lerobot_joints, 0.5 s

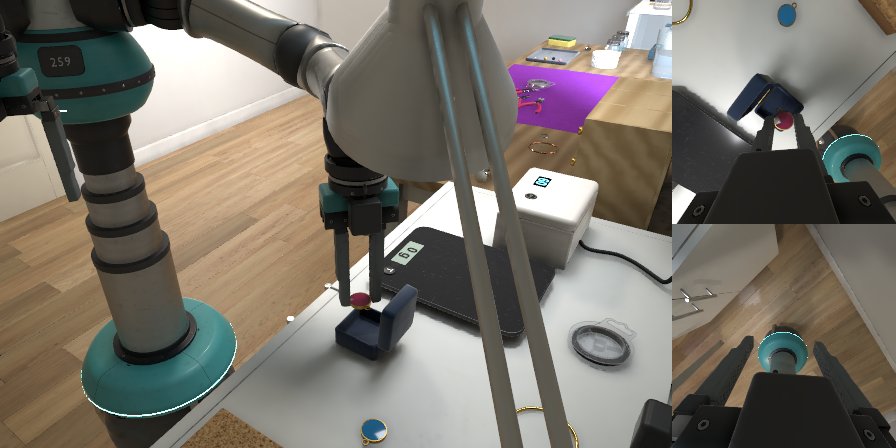R joints 86 12 -72 89 -94 107 -104, 399 30 188, 0 0 -100, 0 -100 0, 80. L joints 65 47 -50 56 65 -92 2, 509 396 69, 8 -1 -100, 1 -100 1, 25. Torso joints 211. Camera 978 299 457, -84 13 -52, 17 99 -3
{"right_j1.pos": 85.8, "right_j2.pos": 12.1, "right_j3.pos": -72.3, "right_j4.pos": 89.5, "right_j5.pos": -94.4, "right_j6.pos": 106.8, "right_j7.pos": -103.9, "right_grip.pos": 100, "left_j1.pos": 64.7, "left_j2.pos": 47.0, "left_j3.pos": -50.4, "left_j4.pos": 55.7, "left_j5.pos": 64.7, "left_j6.pos": -91.9, "left_j7.pos": 1.9, "left_grip.pos": 31, "t1.pos": 211.2}

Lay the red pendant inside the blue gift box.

{"right_j1.pos": 85.8, "right_j2.pos": 12.1, "right_j3.pos": -72.3, "right_j4.pos": 89.5, "right_j5.pos": -94.4, "right_j6.pos": 106.8, "right_j7.pos": -103.9, "right_grip.pos": 100, "left_j1.pos": 64.2, "left_j2.pos": 45.2, "left_j3.pos": -50.6, "left_j4.pos": 51.0, "left_j5.pos": 63.9, "left_j6.pos": -89.1, "left_j7.pos": -0.6, "left_grip.pos": 24, "t1.pos": 211.2}
